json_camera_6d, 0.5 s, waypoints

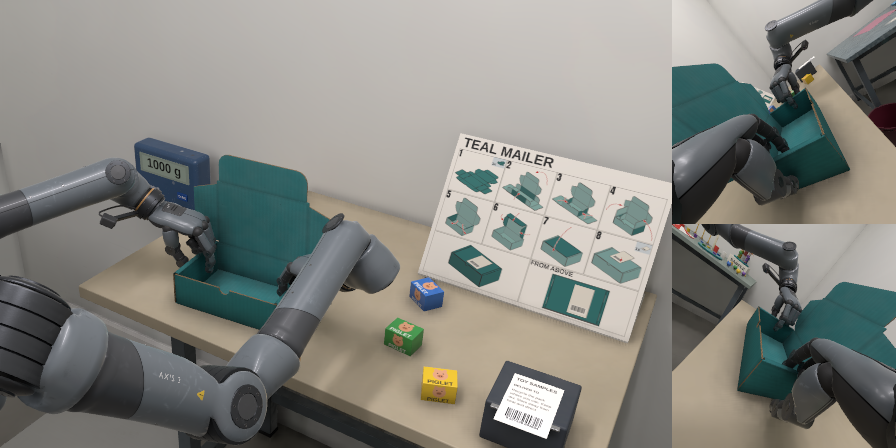R -70 145 1318, -26 72 64, -63 -63 46, 16, tips 17 25 123, 26 73 125, 6 43 77, -13 40 67. L -264 80 1410, 26 88 41, -95 15 28, 14, tips 17 -24 123, 25 -68 125, 6 -42 72, -13 -40 66. Base. Camera 801, 5 -88 -48
{"right": {"position": [-0.070, 0.145, 1.318], "rotation": [-0.735, 0.287, -0.614, -0.628, -0.630, 0.457], "gripper": 0.016, "thumb": [0.017, 0.025, 0.123], "index": [0.026, 0.073, 0.125], "middle": [0.006, 0.043, 0.077], "ring": [-0.013, 0.040, 0.067]}, "left": {"position": [-0.264, 0.080, 1.410], "rotation": [-0.180, 0.459, -0.870, -0.949, 0.152, 0.277], "gripper": 0.014, "thumb": [0.017, -0.024, 0.123], "index": [0.025, -0.068, 0.125], "middle": [0.006, -0.042, 0.072], "ring": [-0.013, -0.040, 0.066]}, "base": [0.000, 0.000, 0.000]}

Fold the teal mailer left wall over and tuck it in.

{"right": {"position": [-0.017, 0.140, 1.345], "rotation": [-0.752, 0.271, -0.601, -0.610, -0.634, 0.476], "gripper": 0.001, "thumb": [0.017, 0.031, 0.122], "index": [0.025, 0.064, 0.124], "middle": [0.006, 0.043, 0.073], "ring": [-0.013, 0.040, 0.065]}, "left": {"position": [-0.211, 0.078, 1.443], "rotation": [-0.199, 0.443, -0.874, -0.949, 0.136, 0.285], "gripper": 0.018, "thumb": [0.017, -0.023, 0.123], "index": [0.026, -0.068, 0.125], "middle": [0.006, -0.047, 0.085], "ring": [-0.013, -0.040, 0.066]}, "base": [0.000, 0.000, -0.001]}
